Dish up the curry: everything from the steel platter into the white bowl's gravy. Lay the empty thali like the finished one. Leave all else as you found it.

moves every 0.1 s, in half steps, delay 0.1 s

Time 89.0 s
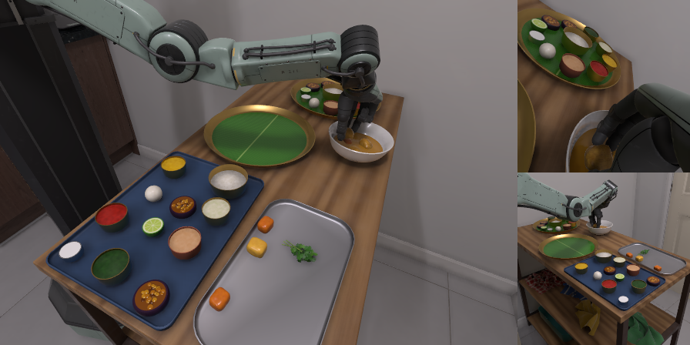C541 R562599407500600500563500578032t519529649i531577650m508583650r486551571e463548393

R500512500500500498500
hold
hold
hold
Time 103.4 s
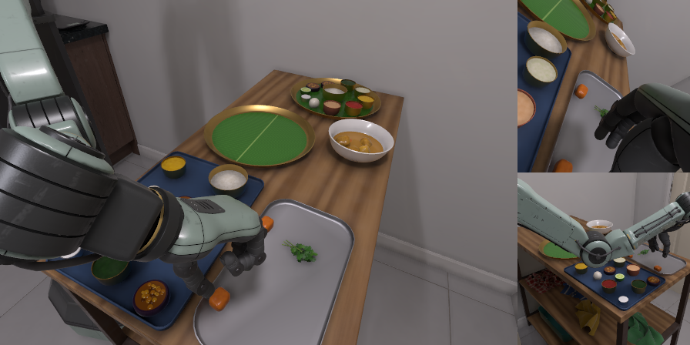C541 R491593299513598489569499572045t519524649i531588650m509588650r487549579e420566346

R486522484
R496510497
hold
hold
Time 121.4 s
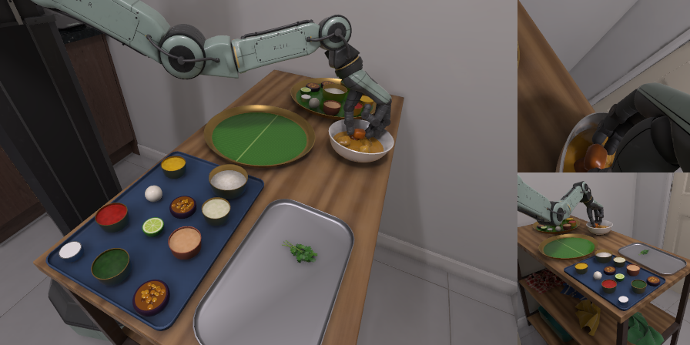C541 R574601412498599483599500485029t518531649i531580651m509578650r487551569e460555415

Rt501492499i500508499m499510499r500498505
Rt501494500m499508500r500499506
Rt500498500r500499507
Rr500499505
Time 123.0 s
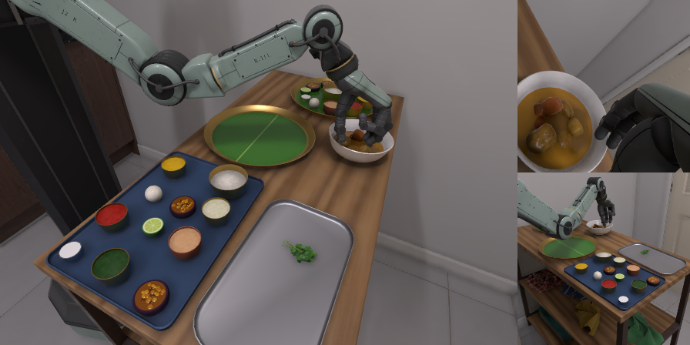C541 R561592387500599485600501503044t519524649i531588650m508588650r487548579e452565401

R450500403507468505500
R450500403507466505500
R450500403506466503500
R450500403506468503500
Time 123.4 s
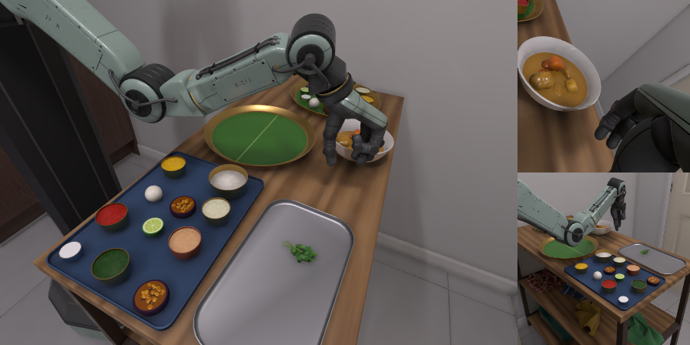C541 R550592366501599490596502529044t519524649i531588650m508588650r487548579e447567386

R450500403506468503500
R450500405506468503500
R450500405506468503500
R450500405506470503500
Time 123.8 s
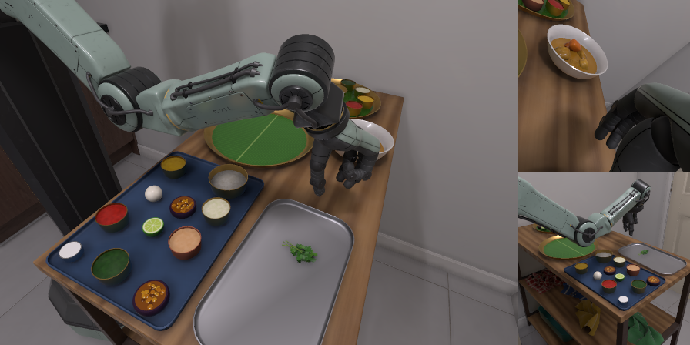C541 R539592345501600494586502552044t519524649i531588650m508588650r487548579e444563370

R450500403506470503500
R453506407504472503500
R455514415502478502500
R466522436502486502500
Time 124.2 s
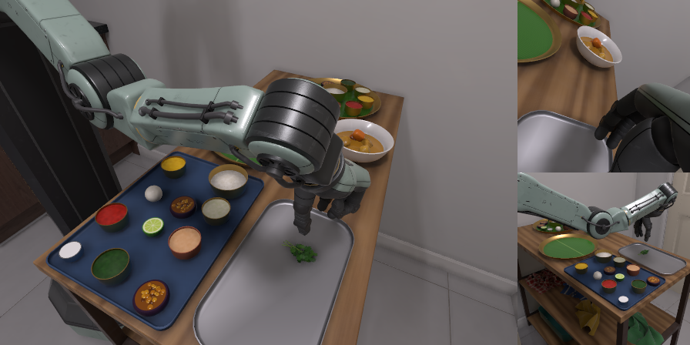C541 R528593325500600499572501569044t519524649i531588650m508588650r487548579e443552355

R479526460
R490520481
R497510494
hold
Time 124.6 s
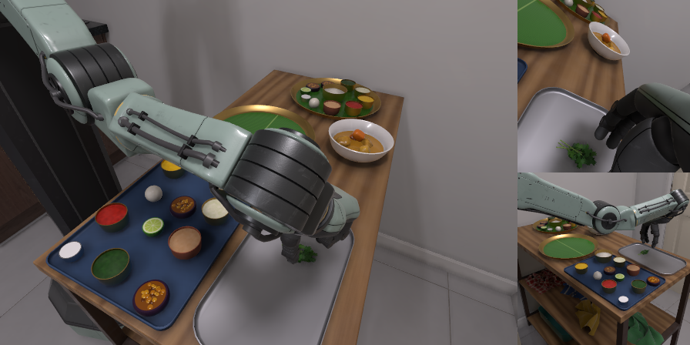C541 R524598317500600500569500572044t519524649i531588650m508588650r487548579e442546348

hold
hold
Rt500499500i499502501m500499499
Rt500490502i497512503m499488493
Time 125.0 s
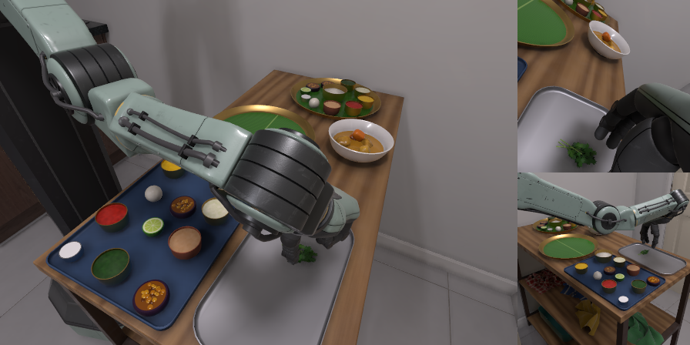C541 R524598317500600500569501572044t519524649i531588650m508588650r487548579e442546348

Rt500477502i495521502m499471473
Rt501472500i494529498m500468451
Rt501474496i494523496m499480456
Rt500484497i494515497m500495473
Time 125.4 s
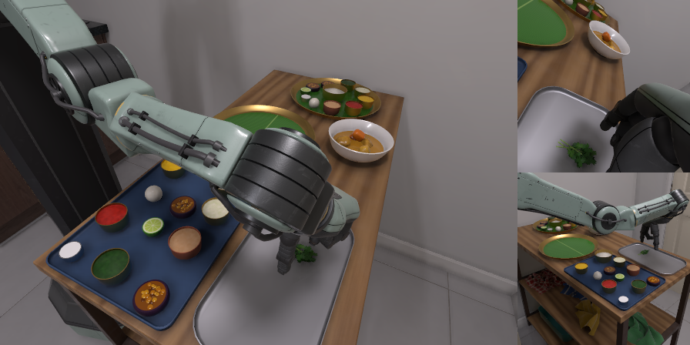C541 R524598317500600500569501572067t520498650i526616651m506554609r487548579e442546348

Ri496506498m501498491
Rm501500494
hold
Rt500506501i499499500
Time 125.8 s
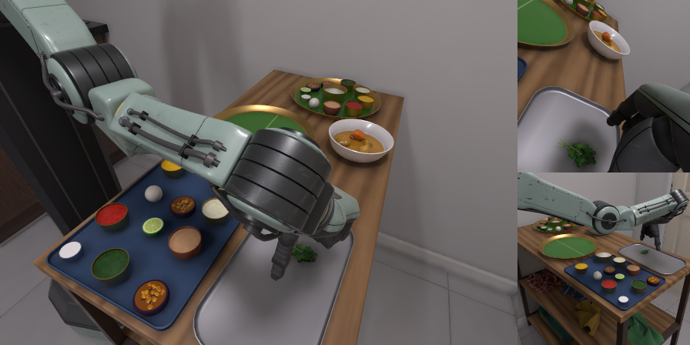C541 R524598317500600500569501572082t519487647i520623649m508552591r487548579e442546348

R500502502t500509502i499496501
R501504506t500511501i499493500
R503506506t500511500i500493500
R503506506t500510500i500492499
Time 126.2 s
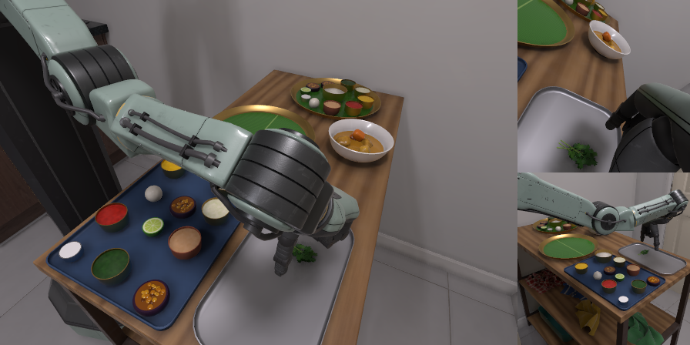C541 R524598318500600500569501572067t520498649i519615651m508552589r487548579e442547348

R501506506t500509500i500492500
R501508506t500508499i500491500
R501508506t500510493i500490494
R501508506t501510487i500490489
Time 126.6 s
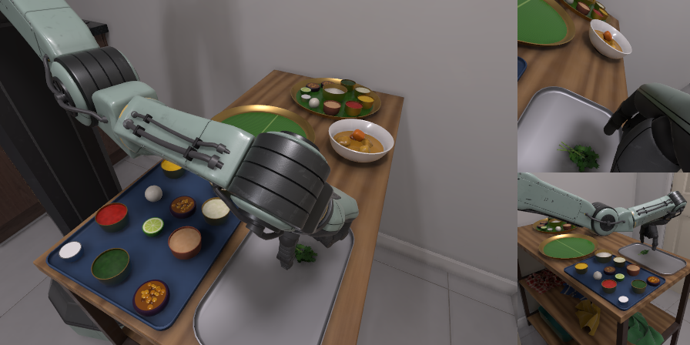C541 R524600319500600500569501572049t520510648i520603650m508552589r487548579e442548349

R501508506t502509485i502491485
R500508504i502492486
R500508504t501505492i501497492
R500506504t501505495i500501500
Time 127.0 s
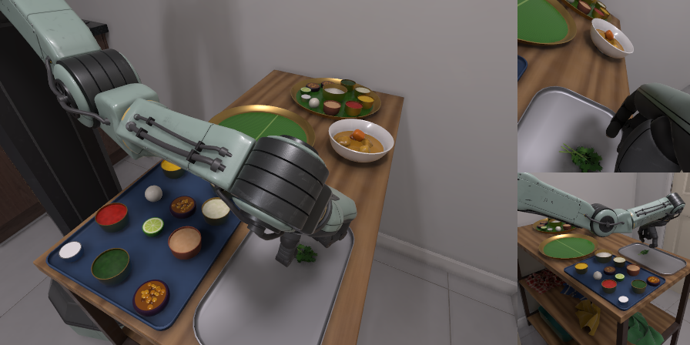C541 R524602320499600500569501572031t522521633i522590632m508552589r487548579e442549350

R500506504t500506497i499500503m500500499r500500499
R500508504t500500499i501497498m499500500r500500501
R500508504t499497502i500499499m499500500r500500501
R500508504t500501500i501496497m500500498r500501498
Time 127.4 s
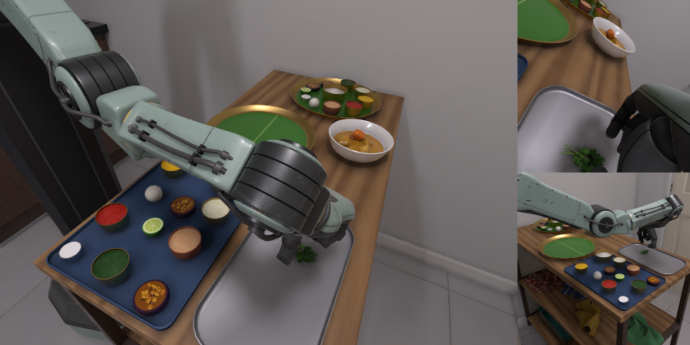C541 R525604321500600500569501572026t522525629i522588632m508552589r487548580e442550351

R500508502t500500499i500500499m501500501r500501500
R500508502t500501499i500499499m501500500
R500508502t500499500i500501500m500500501r500499501
R500510504
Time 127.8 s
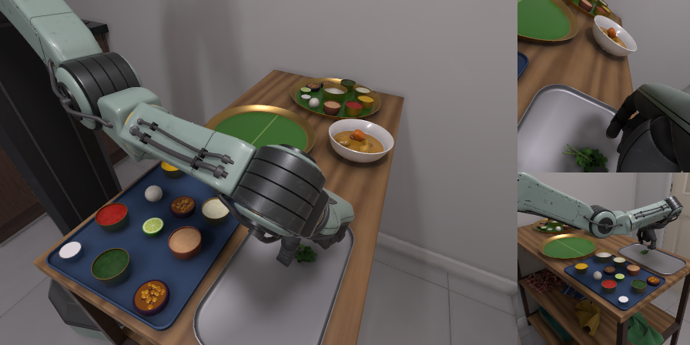C541 R525605321500600500569501572026t522525628i522588630m508552589r487549580e442550351

R500510504
R500508502
R500508500
R500508500
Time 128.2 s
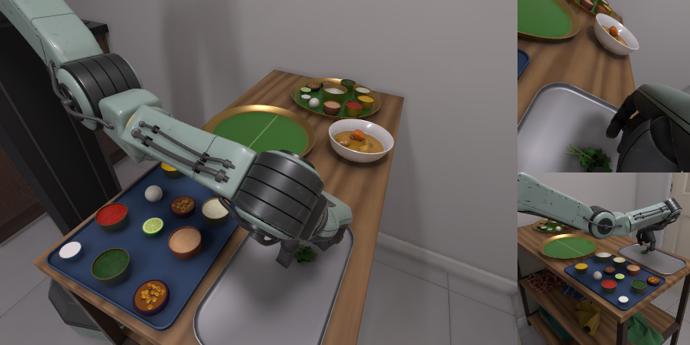C541 R525607322499600500569501572026t522525629i522588630m508552589r487548579e442551351

R500508500
R500510502
R500516502
R500522500
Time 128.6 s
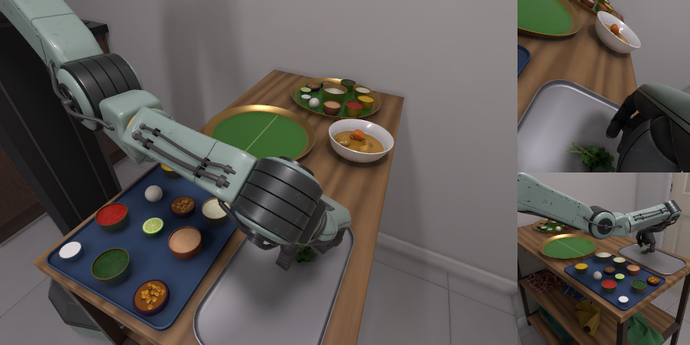C541 R525610322500600500569501572026t522525629i522588630m508552589r487548579e442551351

R500526500
R500526500
R500516500
R500504500
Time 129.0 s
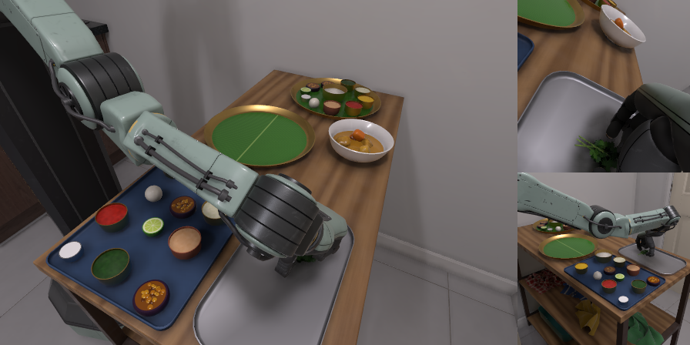C541 R525615322499600500569501572026t522525629i522588630m508552589r487548579e442550351

hold
hold
Rt500503500i500497500
Rt500505500i500495500
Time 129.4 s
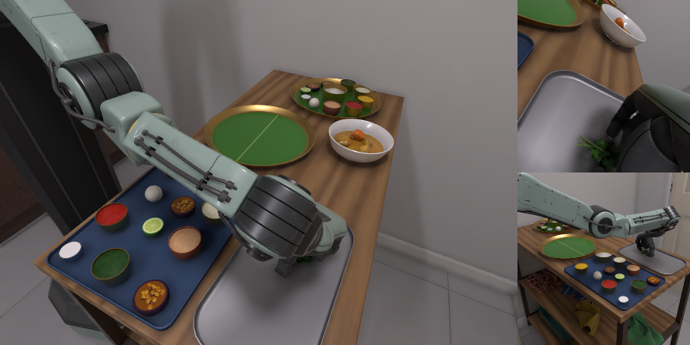C541 R525615322500600500569501572026t522525629i522588630m508552589r487548579e442550351

hold
Rt501503500i501495500
Ri501495500
Rt500502500
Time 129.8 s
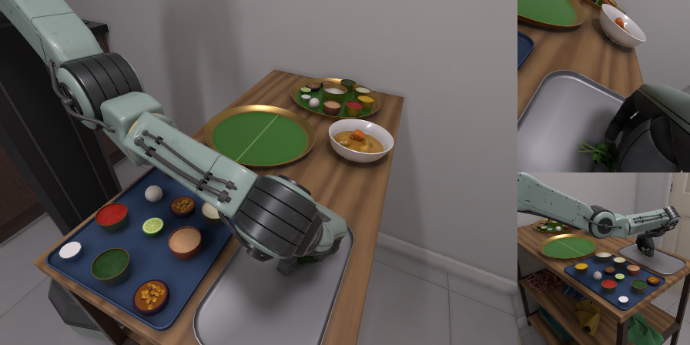C541 R525615322500600500569501572018t522530629i523581630m508552589r487548579e442550351

Rt500503500i500495501
R500500500t500503500
Rt500504500i500498500
Rt500500499m500500499r500500499
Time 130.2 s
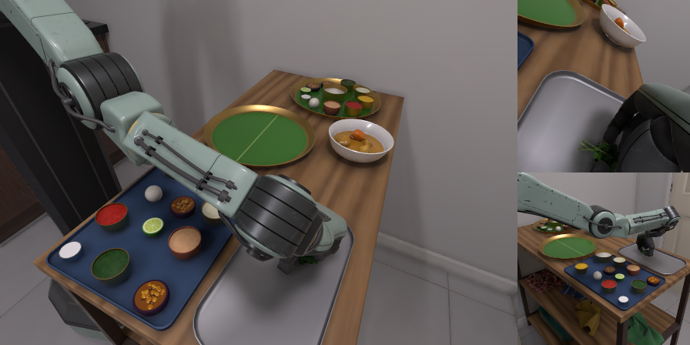C541 R525615322500600500569501572014t522532629i523577631m508552589r487548579e442550351

Ri500499499m500500498r500501498
Rm500500497r500501497
Rt500501500i500498500m500500497
Rr500500498
